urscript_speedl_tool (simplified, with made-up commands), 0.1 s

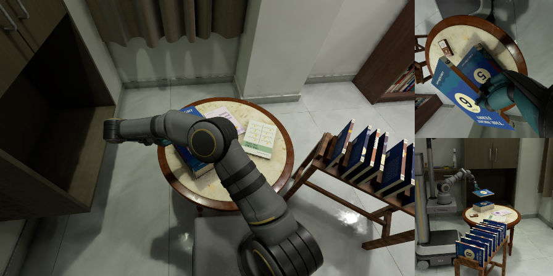R -103 559 443, 83 7 55, -6 100 -4, 6, tips 11 30 104, 19 48 105, 5 49 105. Base. Camera 1235, 0 80 60, 100 0 0

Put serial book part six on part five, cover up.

speedl(in_tool([0.000, 0.000, 0.000, 0.00, 0.00, 0.00]), a=5)
rq_move(255)
set_thumb([0.000, 0.000, 0.000])
set_index([0.000, 0.000, 0.000])
set_middle([0.000, 0.000, 0.000])
set_base([-0.003, 0.030, 0.07])
